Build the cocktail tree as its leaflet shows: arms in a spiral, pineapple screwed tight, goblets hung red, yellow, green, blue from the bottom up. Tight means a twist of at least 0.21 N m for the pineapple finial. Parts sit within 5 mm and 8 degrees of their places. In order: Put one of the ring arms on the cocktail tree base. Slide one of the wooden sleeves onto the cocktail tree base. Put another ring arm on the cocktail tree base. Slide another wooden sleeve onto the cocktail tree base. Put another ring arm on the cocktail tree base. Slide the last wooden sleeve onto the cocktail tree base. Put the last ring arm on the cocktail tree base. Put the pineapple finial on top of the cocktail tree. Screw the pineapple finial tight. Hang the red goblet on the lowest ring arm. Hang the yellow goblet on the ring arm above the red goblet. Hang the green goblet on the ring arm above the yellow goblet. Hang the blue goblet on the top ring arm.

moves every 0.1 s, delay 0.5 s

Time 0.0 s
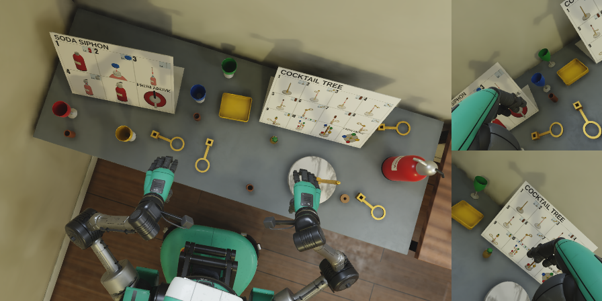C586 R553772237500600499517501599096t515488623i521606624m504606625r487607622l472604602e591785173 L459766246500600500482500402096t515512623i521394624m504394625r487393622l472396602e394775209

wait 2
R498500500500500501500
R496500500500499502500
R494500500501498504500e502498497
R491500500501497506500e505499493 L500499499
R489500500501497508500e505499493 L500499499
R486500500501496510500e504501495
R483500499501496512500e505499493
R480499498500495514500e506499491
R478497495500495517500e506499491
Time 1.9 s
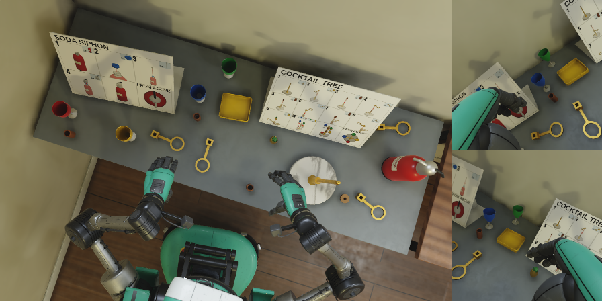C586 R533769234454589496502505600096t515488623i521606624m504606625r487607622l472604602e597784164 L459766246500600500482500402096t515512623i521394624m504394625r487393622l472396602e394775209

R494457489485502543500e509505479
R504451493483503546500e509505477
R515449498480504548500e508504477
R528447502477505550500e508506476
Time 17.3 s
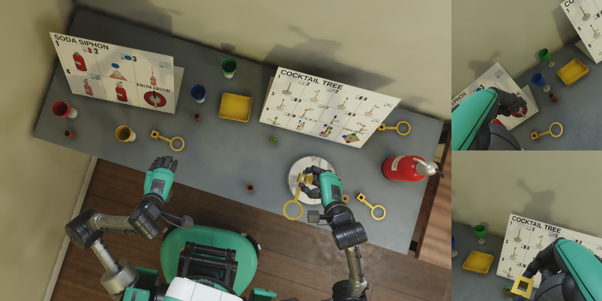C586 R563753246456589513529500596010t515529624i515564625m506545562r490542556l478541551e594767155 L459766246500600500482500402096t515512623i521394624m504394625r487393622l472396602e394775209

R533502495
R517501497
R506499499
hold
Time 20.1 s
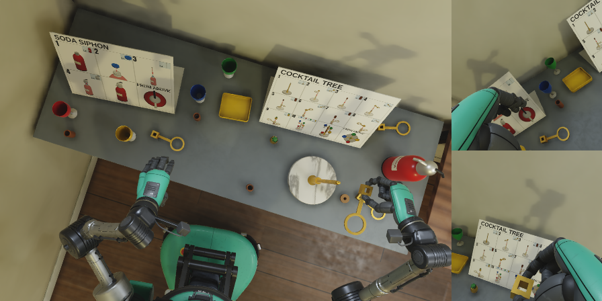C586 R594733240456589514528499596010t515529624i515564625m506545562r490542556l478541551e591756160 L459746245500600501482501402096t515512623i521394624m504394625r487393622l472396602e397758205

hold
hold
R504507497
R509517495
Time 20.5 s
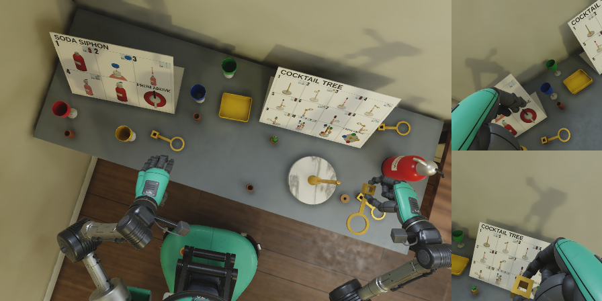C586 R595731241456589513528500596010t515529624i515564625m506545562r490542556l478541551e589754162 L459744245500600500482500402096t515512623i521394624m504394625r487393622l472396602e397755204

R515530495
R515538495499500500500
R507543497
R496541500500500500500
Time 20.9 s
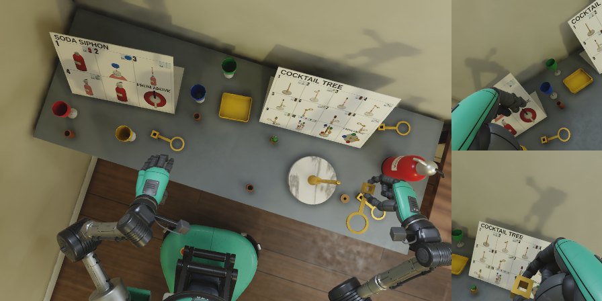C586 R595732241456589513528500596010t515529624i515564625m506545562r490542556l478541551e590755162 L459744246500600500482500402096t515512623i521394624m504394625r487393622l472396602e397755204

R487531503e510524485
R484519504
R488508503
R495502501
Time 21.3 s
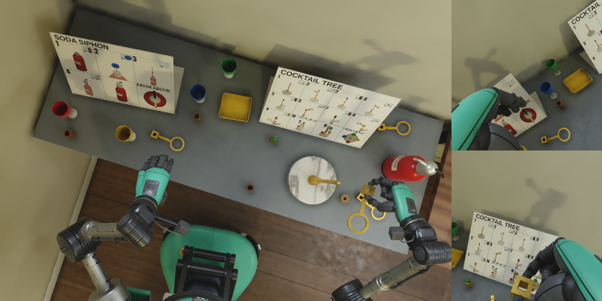C586 R600747239457589513528500596010t515529624i515564625m506545562r490542556l478541551e596767157 L459744246500600500482500402096t515512623i521394624m504394625r487393622l472396602e397755204

hold
hold
hold
R495501502 L500500500
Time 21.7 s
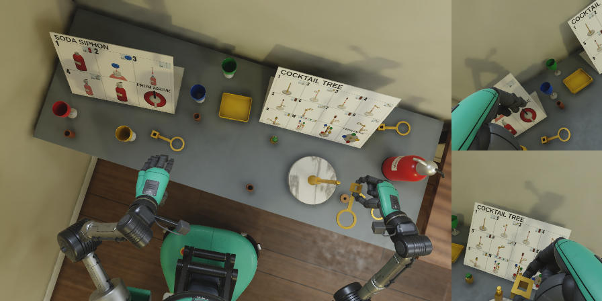C586 R595757241457589513528500596010t515529624i515564625m506545562r490542556l478541551e599774152 L459744246500600500482500402096t515512623i521394624m504394625r487393622l472396602e397755205

R489504504500500501500
R483508507500499501500
R481511508500499502500
R486513506
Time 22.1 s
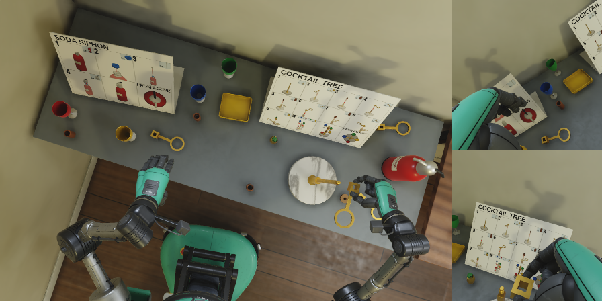C586 R595757241456589513528500596010t515529624i515564625m506545562r490542556l478541551e599774152 L459743245500600500482500402096t515512623i521394624m504394625r487393622l472396602e397755205

R493516502
R499523500
R500530500500499500500
R500539500
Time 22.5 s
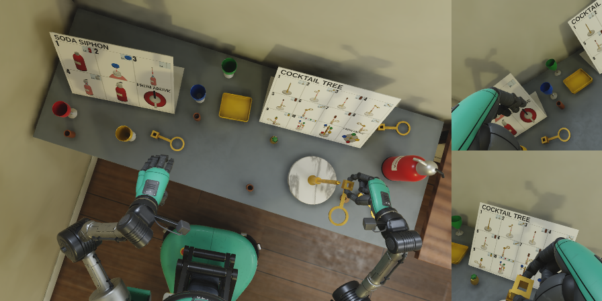C586 R589760243455588512528501596010t515529624i515564625m506545562r490542556l478541551e598777153 L459744246500600500482500402096t515512623i521394624m504394625r487393622l472396602e397755205

R500545500
R500549500
R500549500
R500550500e504511479
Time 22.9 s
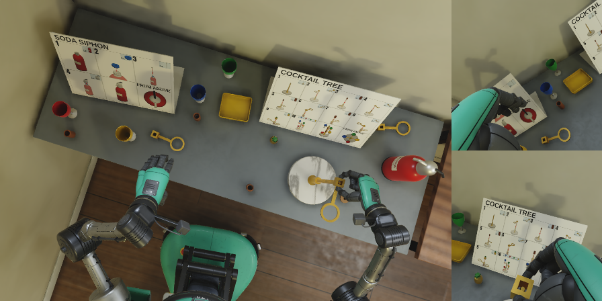C586 R587770244454588512527501596011t515529624i515564625m506545562r490542556l478541551e600782150 L459744246500600500482500402096t515512623i521394624m504394625r487393622l472396602e397755205

R500550500e504507479
R500549500
R500549500
R500545500
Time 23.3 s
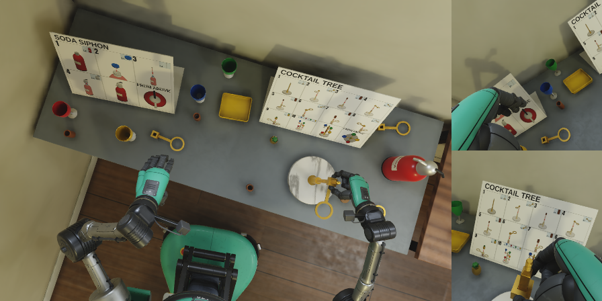C586 R587789244454588512527501596011t515529624i515564625m506545562r490542556l478541551e602789141 L459744246500600500482500402096t515512623i521394624m504394625r487393622l472396602e397755205

R500540500
R500526500500500499500
R500514500
hold
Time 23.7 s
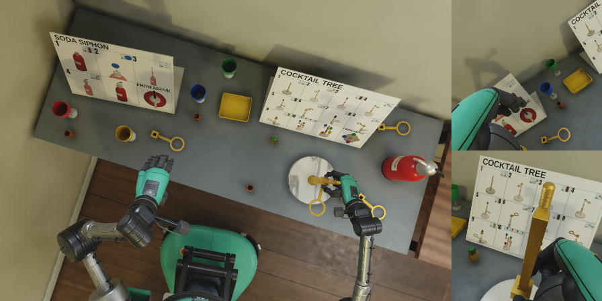C586 R587810244454588512527501596011t515529624i515564625m506545562r490542556l478541551e603793133 L459744246500600500482500402096t515512623i521394624m504394625r487393622l472396602e397755205

R500502500
Rt501517495
hold
Rt500513496i502488496
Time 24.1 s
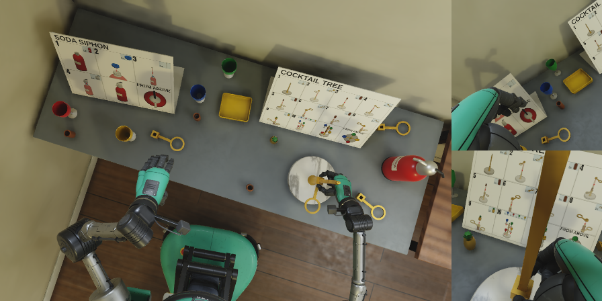C586 R587822244455588512527501596011t515529624i515564625m506545562r490542556l478541551e603795131 L459744246500600500482500402096t515512623i521394624m504394625r487393622l472396602e397755205

Rt500504499i501496499
R500500500t500499500i500501500
Rt500499500i500501500
Rt500498500i500502500
Rt500498500i500502500
R500498500t500494500i500506500m500500502r500499501l500499501
R505489499t500493500i500506500m500499506r500497503l500499504
R510477496i500506501m500499509r500498506l500499503
R513464489m500499507l501499506
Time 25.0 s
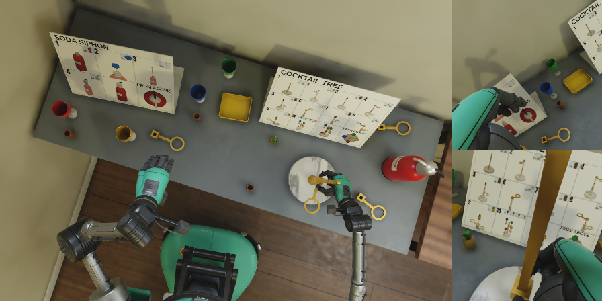C586 R587822244455588512527501596014t515527624i515566625m506545562r490542556l478541551e603795131 L459744246500600500482500402096t515512623i521394624m504394625r487393622l472396602e397755205

R511455482t500499501m500500506r500500503
R506451474r500500502l501499504
R499452469t500498501i500502500r500500502l500500502
R495453466t500496500i500504500r500500502
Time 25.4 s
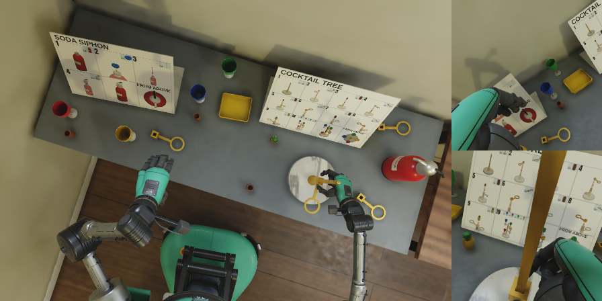C586 R589818243455588512527501596023t515520624i515572625m506544568r490540559l478540554e603794131 L459744246500600500482500402096t515512623i521394624m504394625r487393622l472396602e397755205

R492454465m500500501r500500502l500500501
R486456465r500500502
R479460466e495454466
R468466469e492462470
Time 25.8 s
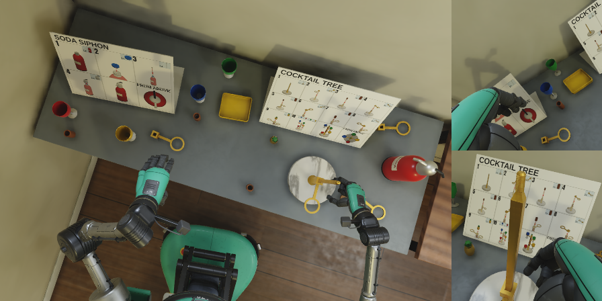C586 R592799234455588513527500596025t515519625i515574626m506543574r490540563l479539559e606785124 L459744246500600500482500402096t515512623i521394624m504394625r487393622l472396602e397755205

R459472473e491471476
R451484480499501500500e494484486
R447492487e498494496
R446506495e502501507
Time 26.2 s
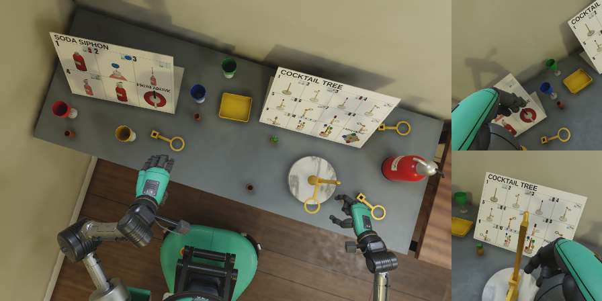C586 R587781220455589512527500596031t515515624i515578626m506543574r490540565l479539560e605767110 L459744246500600500482500402096t515512623i521394624m504394625r487393622l472396602e397755204

R448519501
R455531508500500500500e502496516
R462539513e497478514
R469545517
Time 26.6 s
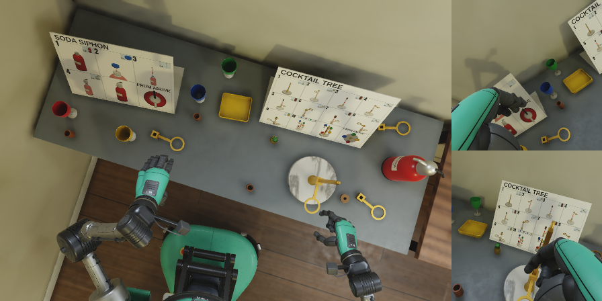C586 R568773211456589513529500596031t515515624i515578626m506543574r490540566l479539560e603759103 L459744245500600500482500402096t515512623i521394624m504394625r487393622l472396602e397755204

R474547519
R479550521
R483551522
R485551522
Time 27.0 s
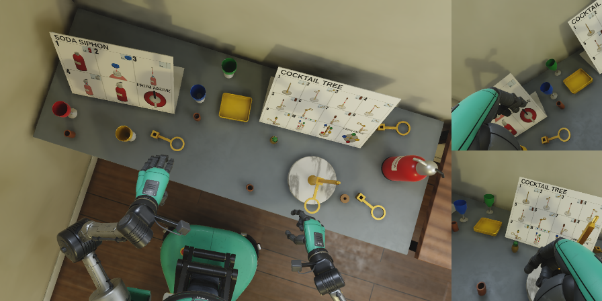C586 R549785213456589512529501596031t515515624i515578626m506543574r490540566l479539560e603756109 L459744246500600500482500402096t515512623i521394624m504394625r487393622l472396602e397755205

R485551521
R484551519
R485549518
R488541515
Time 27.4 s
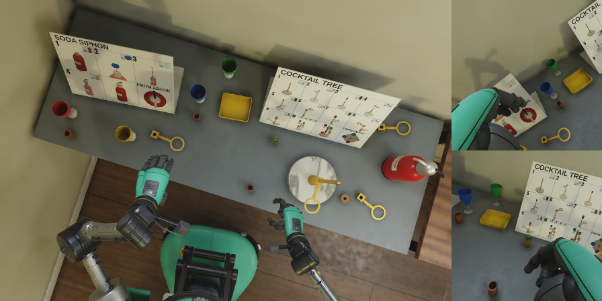C586 R540805221457589512529501596031t515515624i515578626m506543574r490540566l479539560e599742122 L459744245500600500482500402096t515512623i521394624m504394625r487393622l472396602e397755204

R491531510
R496517505
hold
hold
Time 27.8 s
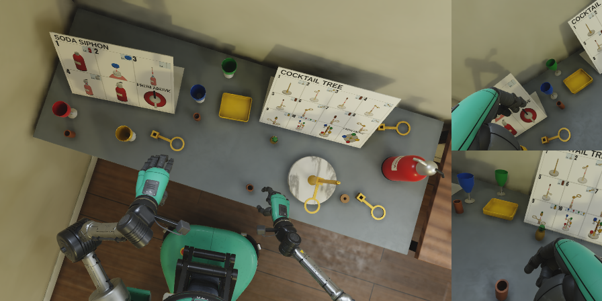C586 R533826229456589512529501596031t515515624i515578626m506543574r490540566l479539560e596744142 L459744246500600500482500402096t515512623i521394624m504394625r487393622l472396602e397755204

hold
hold
hold
R501500501
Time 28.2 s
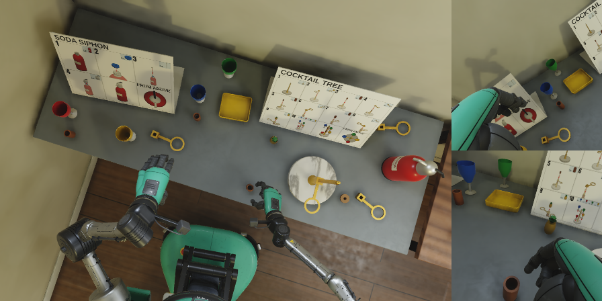C586 R531834232457589513530501595031t515515624i515578626m506543574r490540566l479539560e596750149 L459744246500600500482500402096t515512623i521394624m504394625r487393622l472396602e397755204

hold
R501500501
hold
hold
hold
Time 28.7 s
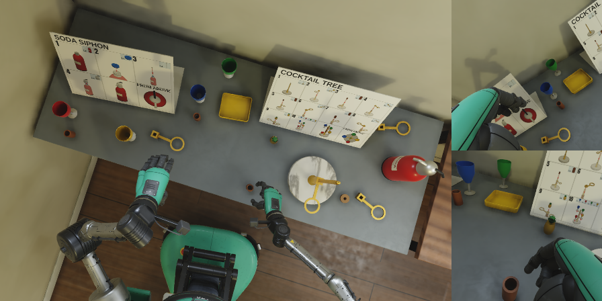C586 R531834232457589513530500595031t515515624i515578626m506543574r490540566l479539560e596750149 L459744246500600500482500402096t515512623i521394624m504394625r487393622l472396602e397755204

R496506502
R492513505
R490520507
R490522507501501501500t500504500i500497500
R492519504t500506500i500494500
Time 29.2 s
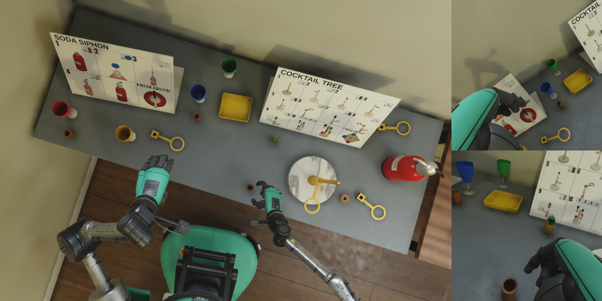C586 R531834232457589513530500595031t515515624i515578626m506543574r490540566l479539560e596750149 L459744246500600500482500402096t515512623i521394624m504394625r487393622l472396602e397755204

R496513502
R498506501i500496499m500500499
Rt500508499i500492499m500500497r500501498l500500498
Rt500501500i499500500m499500500r500500501l501500500
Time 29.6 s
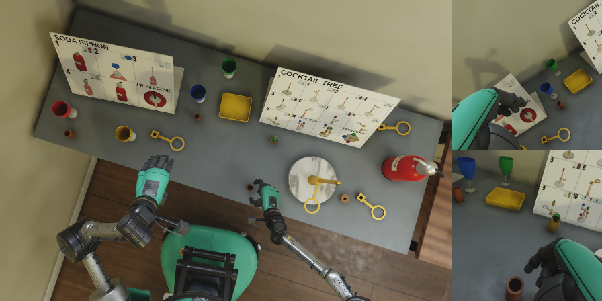C586 R528841235457589513530501595031t515515624i515578626m506543574r490540566l479539560e594755155 L459744246500600500482500402096t515512623i521394624m504394625r487393622l472396602e397755204

Rt500501500i500499500m500500501r500500501
Rt500504500i500496500l500500501
Rt500510500
Rt500507500
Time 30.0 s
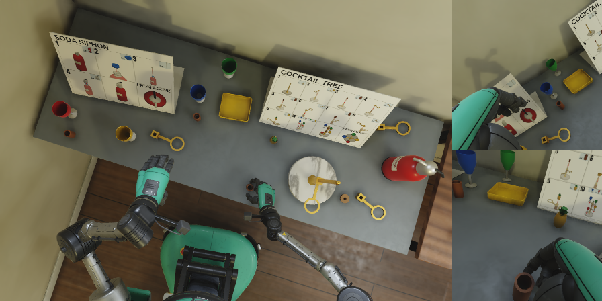C586 R526845236456589514531500595022t515521624i515572625m506543574r490540566l479539560e594758157 L459744246500600500482500402096t515512623i521394624m504394625r487393622l472396602e397755204

Rt500503499i500497499m500500499r500500499
Rt500505498i501491498m500500497r500500497l501500497
Rt501509497i502489497
Rm500500497r500500497
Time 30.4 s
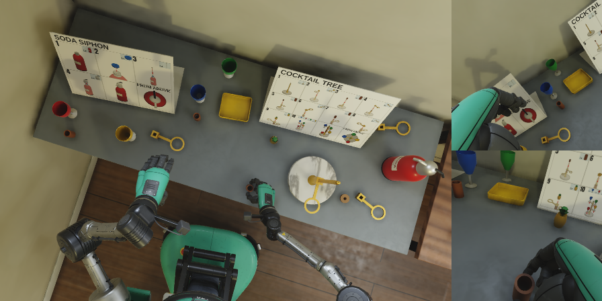C586 R526845236456589514531500595016t515525624i515568625m506543574r490540566l479539560e594758157 L459744246500600500482500402096t515512623i521394624m504394625r487393622l472396602e397755204

Rt501511498i501490498m500500497r500500497l501501497
Rm500500497r500500497
Rm500500497r500500497
Rm500500497r500500497l500500498
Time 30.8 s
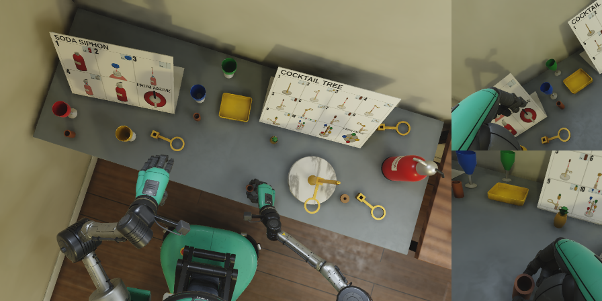C586 R526845236456589514531500595012t515528624i515566625m507543572r490540564l479539558e594758157 L459744246500600500482500402096t515512623i521394624m504394625r487393622l472396602e397755204

hold
Rt501510497m500500497r500501497l500500498
hold
hold
